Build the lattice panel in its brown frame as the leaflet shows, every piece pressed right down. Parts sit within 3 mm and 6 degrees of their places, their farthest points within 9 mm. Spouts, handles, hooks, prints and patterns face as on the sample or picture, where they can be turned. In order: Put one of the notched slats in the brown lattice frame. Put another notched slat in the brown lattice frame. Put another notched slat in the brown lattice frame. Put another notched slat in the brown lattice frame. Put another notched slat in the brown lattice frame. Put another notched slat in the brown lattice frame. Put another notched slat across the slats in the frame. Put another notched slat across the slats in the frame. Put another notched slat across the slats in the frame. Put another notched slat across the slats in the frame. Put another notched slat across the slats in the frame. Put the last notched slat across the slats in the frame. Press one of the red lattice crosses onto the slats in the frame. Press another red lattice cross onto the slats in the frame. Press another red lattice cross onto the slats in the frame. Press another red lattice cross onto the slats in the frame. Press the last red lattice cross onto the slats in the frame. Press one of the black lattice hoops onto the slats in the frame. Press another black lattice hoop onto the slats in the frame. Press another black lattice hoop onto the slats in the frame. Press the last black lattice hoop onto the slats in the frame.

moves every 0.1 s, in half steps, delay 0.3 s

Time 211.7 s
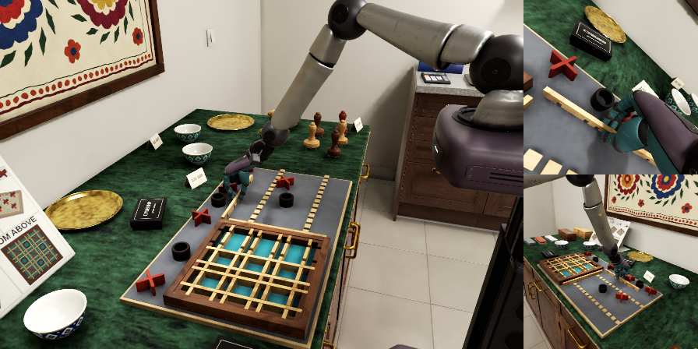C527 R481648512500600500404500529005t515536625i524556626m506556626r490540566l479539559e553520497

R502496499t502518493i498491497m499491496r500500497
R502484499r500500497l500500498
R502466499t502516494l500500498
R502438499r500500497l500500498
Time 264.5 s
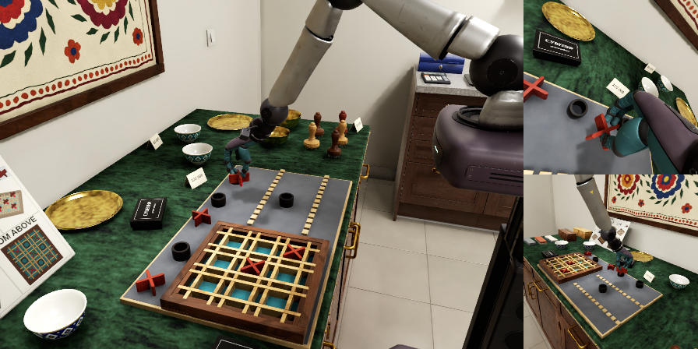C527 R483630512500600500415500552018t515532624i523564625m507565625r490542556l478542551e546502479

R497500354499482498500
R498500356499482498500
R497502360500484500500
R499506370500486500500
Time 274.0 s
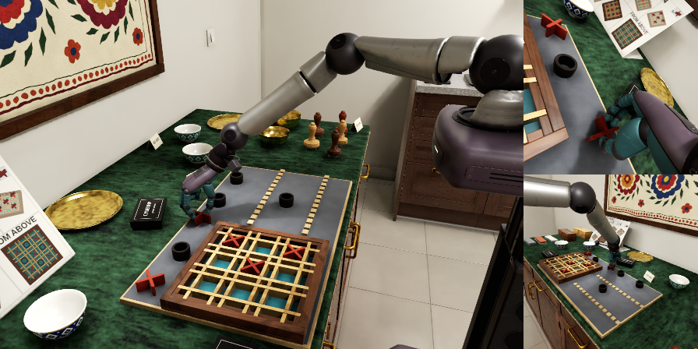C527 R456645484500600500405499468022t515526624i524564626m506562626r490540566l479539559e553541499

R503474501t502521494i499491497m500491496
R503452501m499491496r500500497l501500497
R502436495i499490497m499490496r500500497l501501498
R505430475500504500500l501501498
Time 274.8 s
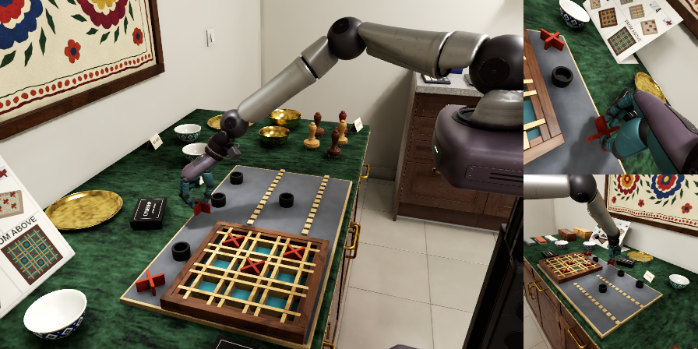C527 R457635482500600500405499470018t515528624i524562625m507561625r490540561l479540555e553532499

R528494364500540500500m499490496r500501498l500501498
R527496366500542500500
R525494367503542501500r500501498
R525494365503542501500
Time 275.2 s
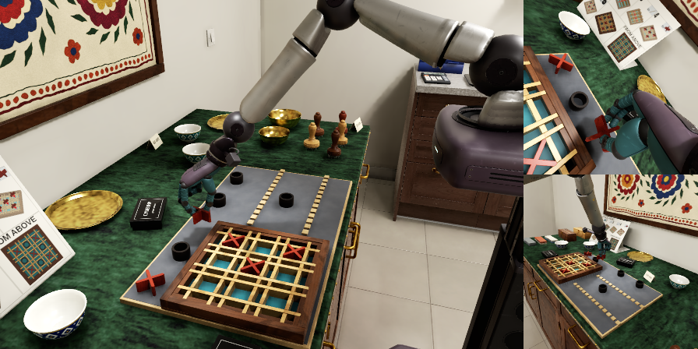C527 R460631465501600500402501482018t515529624i524562625m507561625r490541558l479540553e544513483

R525496365503540501500
R524500369500538500500
R523504378500536500500
R522516398500528500500
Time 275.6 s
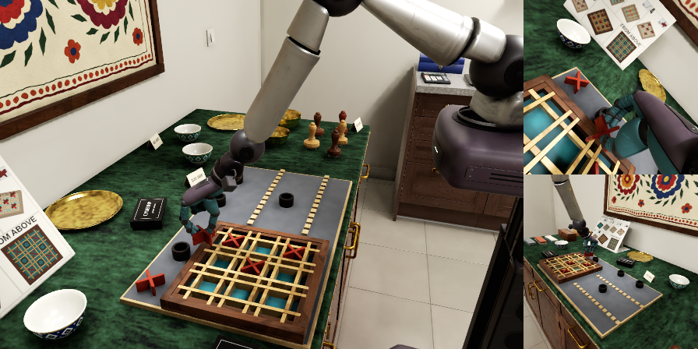C527 R464631442501600499400501506018t515529624i524562625m507561625r490542556l478541551e535502442

R517526419503518501500
R513532448502510499500
R507530472
R505520490500502500500
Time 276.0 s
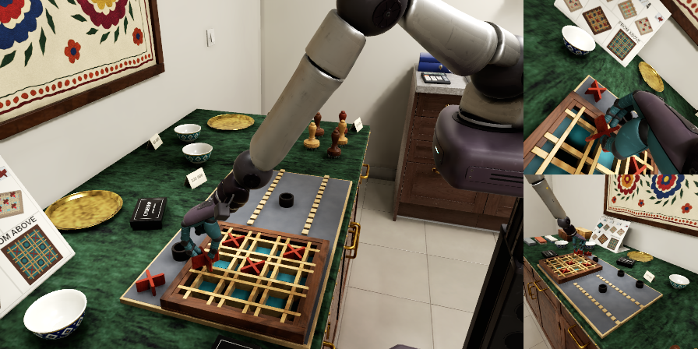C527 R468632420500600499404500528018t515529624i524562625m507561625r490542556l478541551e540505405

hold
R504502499
hold
hold
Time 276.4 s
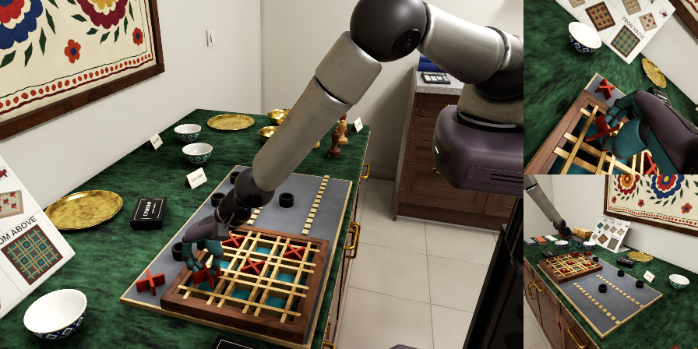C527 R469637415500600500405500531018t515529624i524562625m507561625r490542556l478541551e543512393

hold
hold
hold
R501498504
R502498506
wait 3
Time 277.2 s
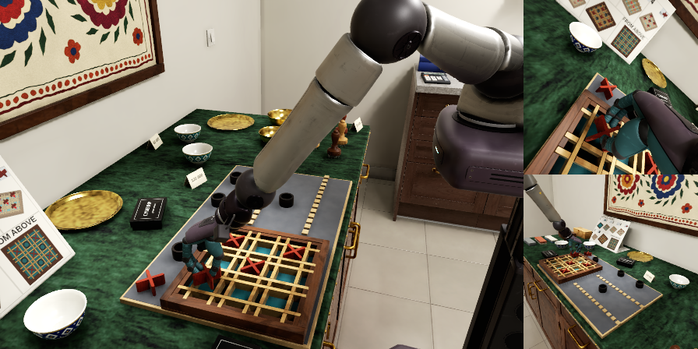C527 R469637415500600500405500531018t515529624i524562625m507561625r490542556l478541551e544513393

R502502499
R502506499
R500510500
R500512500
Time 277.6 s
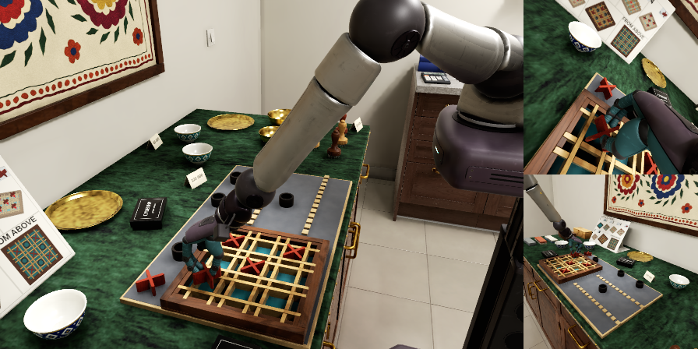C527 R469637415500600500405500531018t515529624i524562625m507561625r490542556l478541551e543512393

R503518501
R503522501
R503526501
R504528500
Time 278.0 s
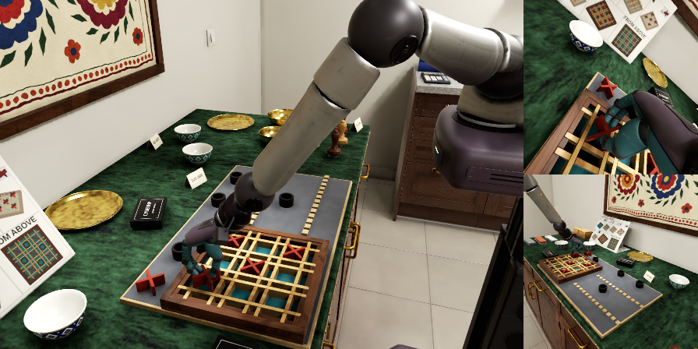C527 R468639415500600500405500531018t515529624i524562625m507561625r490542556l478541551e543514393

R504526500
hold
hold
hold
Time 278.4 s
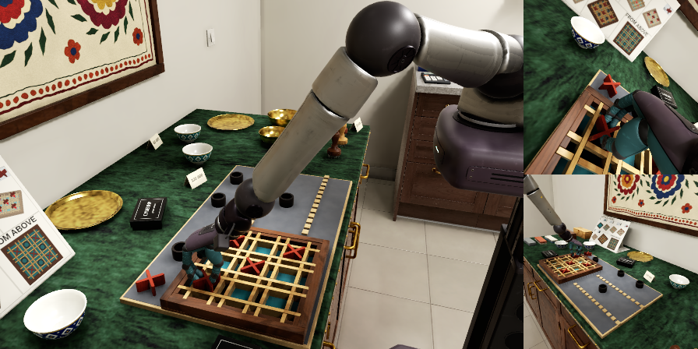C527 R468643415500600500405500531017t515529624i524562625m507561625r490542556l478541551e542517393

R505502502t503515496i499494499m499492497r500501500
R504498500t501505499i500498500m500497499
R503494501t500499500i500501500m500501500r500499500
R504490500t500497500i500503500m500503500r500499500
R509476501t500495500i500505500m500505500
R516462498t500494500i500508500m500510499r500500503l500499501
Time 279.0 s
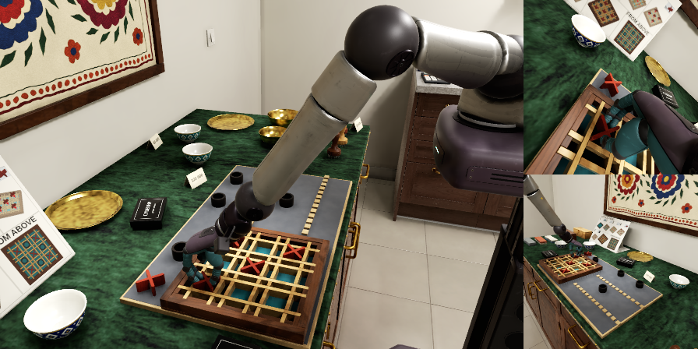C527 R468643415500600500405500531018t515528624i523562625m507561625r490543556l478541551e542518393

R533468492t500497500i500508500m499510499r500499504l501498505
R546486487i500504500m499505500r500499507l500499504
R541508489l500499503
R524522495r500500504l500500502
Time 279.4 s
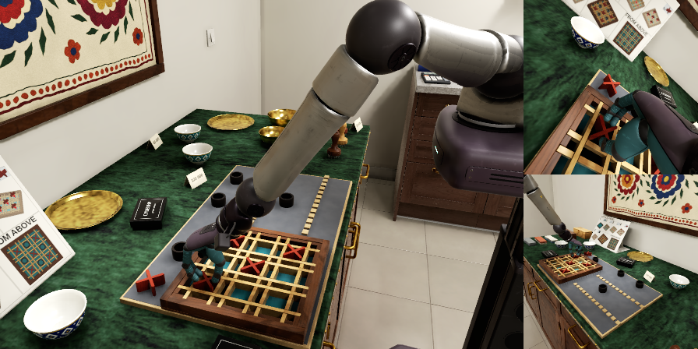C527 R469641415500600500405500531028t515523624i523567625m507566625r490542557l478541551e543515393

R509530501
R503530501r500500502l501500502
R505526502
R507520502i501502502m501501501l500500502
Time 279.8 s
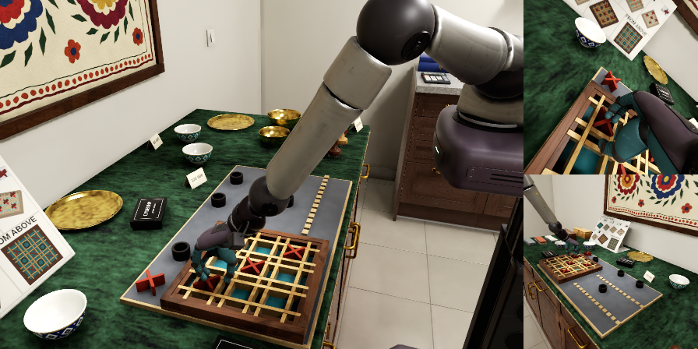C527 R475640413500600500405500531034t515522624i523571625m506572625r490540563l478539556e545513390

R509508501m501502501r500500501l500500502
R509494501i501504502m501503501
R509482501i501504502m501503501
R504476500i501503501m500501500
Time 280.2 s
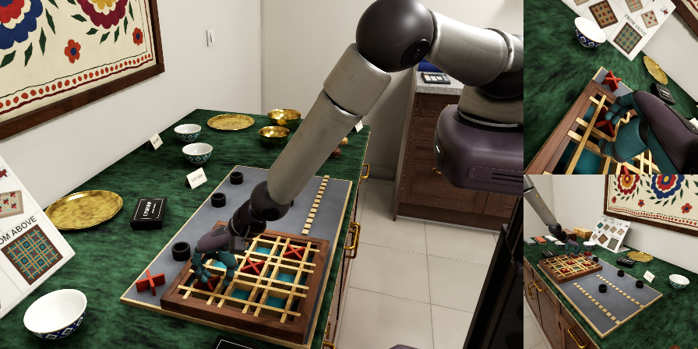C527 R474642413498600500405498531031t515522624i523568624m506569624r490540565l479539558e544515390

R503476501
Ri500499499
hold
Ri499499499
